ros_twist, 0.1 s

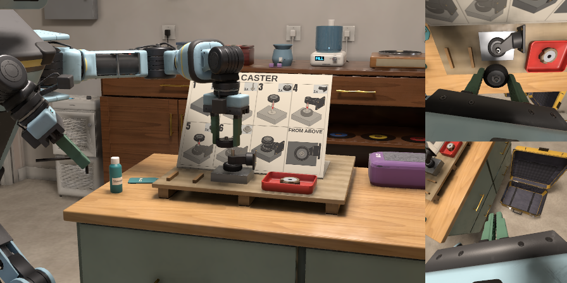R 515 -38 872, 41 49 -77, 76 -65 0, 4. L 533 450 819, 1 -1 -100, 100 3 1, 51. Base. Camera 1309 -791 1154, -54 81 -23, 84 55 -1

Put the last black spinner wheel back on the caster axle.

right_twist: {linear: {x: 0.000, y: 0.000, z: 0.000}, angular: {x: 0.00, y: 0.00, z: 0.00}}
right_gripper: {position: 0.000}
left_twist: {linear: {x: -0.030, y: 0.154, z: -0.016}, angular: {x: -0.02, y: 0.00, z: -1.42}}
left_gripper: {position: 0.041}
cmd_vel: {linear: {x: 0.000, y: 0.000}, angular: {z: 0.00}}
